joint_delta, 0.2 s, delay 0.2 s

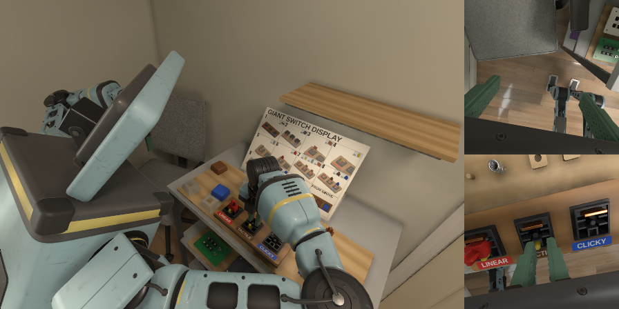R joints 144 60 -99 122 103 -92 62, 435 -267 82, 0 0 -100, 0 -100 0, 16. L joints 145 71 -89 129 109 -101 61, 383 309 122, 0 0 -100, 0 -100 0, 110. Torso joints 296. Base. Camera 58 -479 658, 61 52 -60, 67 -74 5

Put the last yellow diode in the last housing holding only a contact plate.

R489510472315470492304503 L499500499500499501500500 B500500500
